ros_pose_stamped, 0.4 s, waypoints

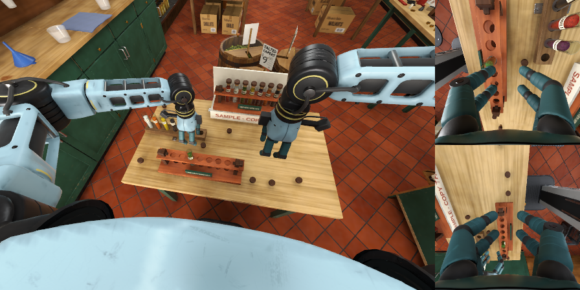R 358 -100 312, 0 0 -100, -100 2 0, 30, tips 19 -23 131, 19 23 131, -19 23 131, -19 -23 131. L 437 165 177, -4 0 -100, 100 -1 -4, 37, tips 19 26 132, 19 -27 132, -19 -26 131, -19 26 131. Base. Head 9 59. Camera 120 11 686, 50 8 -86, 16 -99 0
right_pose: {position: {x: 0.3580, y: -0.0996, z: 0.3120}, orientation: {x: 0.702, y: -0.713, z: 0.001, w: 0.000}}
right_gripper: {position: 0.0301}
right_thumb: {thumb_x: 0.0185, thumb_y: -0.0231, thumb_z: 0.1309}
right_index: {index_x: 0.0186, index_y: 0.0232, index_z: 0.1311}
right_middle: {middle_x: -0.0186, middle_y: 0.0230, middle_z: 0.1312}
right_ring: {ring_x: -0.0186, ring_y: -0.0228, ring_z: 0.1310}
left_pose: {position: {x: 0.4368, y: 0.1648, z: 0.1769}, orientation: {x: -0.709, y: -0.705, z: 0.013, w: 0.012}}
left_gripper: {position: 0.0365}
left_thumb: {thumb_x: 0.0186, thumb_y: 0.0260, thumb_z: 0.1317}
left_index: {index_x: 0.0186, index_y: -0.0267, index_z: 0.1315}
left_middle: {middle_x: -0.0186, middle_y: -0.0264, middle_z: 0.1309}
left_ring: {ring_x: -0.0186, ring_y: 0.0263, ring_z: 0.1310}
base: {forward: 0.0000, left: 0.0000, turn_left: 0.000}
head: {pan: 0.158, tilt: 1.037}

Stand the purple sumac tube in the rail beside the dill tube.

right_pose: {position: {x: 0.3585, y: -0.0996, z: 0.3118}, orientation: {x: 0.702, y: -0.713, z: 0.001, w: 0.001}}
right_gripper: {position: 0.0296}
right_thumb: {thumb_x: 0.0185, thumb_y: -0.0229, thumb_z: 0.1309}
right_index: {index_x: 0.0186, index_y: 0.0236, index_z: 0.1313}
right_middle: {middle_x: -0.0186, middle_y: 0.0224, middle_z: 0.1304}
right_ring: {ring_x: -0.0186, ring_y: -0.0224, ring_z: 0.1304}
left_pose: {position: {x: 0.5492, y: 0.1924, z: 0.1747}, orientation: {x: -0.706, y: -0.708, z: 0.004, w: 0.001}}
left_gripper: {position: 0.0362}
left_thumb: {thumb_x: 0.0186, thumb_y: 0.0261, thumb_z: 0.1316}
left_index: {index_x: 0.0186, index_y: -0.0257, index_z: 0.1304}
left_middle: {middle_x: -0.0186, middle_y: -0.0256, middle_z: 0.1309}
left_ring: {ring_x: -0.0186, ring_y: 0.0255, ring_z: 0.1310}
base: {forward: -0.0001, left: 0.0002, turn_left: 0.000}
head: {pan: 0.160, tilt: 1.037}
